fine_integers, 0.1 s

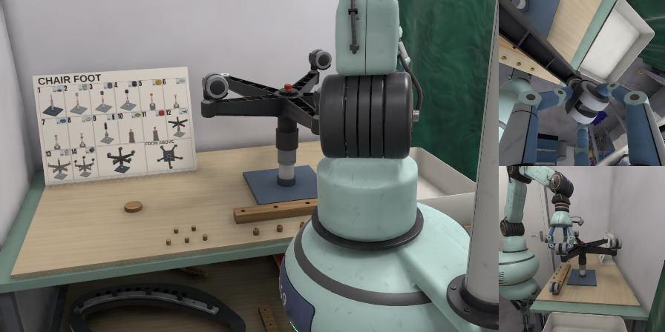R -290 -447 313, -17 2 -99, -99 2 17, 42, tips 0 -23 144, 28 17 146, -27 16 146. Base. Camera 294 576 581, -21 -89 -40, -97 24 -2
-29004,-44749,31306,21152,-21687,-1984,4218,0,-2319,14354,2785,1723,14589,-2669,1640,14592,0,0,0

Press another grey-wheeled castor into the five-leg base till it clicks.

-29098,-44741,31665,21234,-21780,-1976,2721,0,129,13099,-1050,-588,12114,1201,-713,12120,3,-1,0
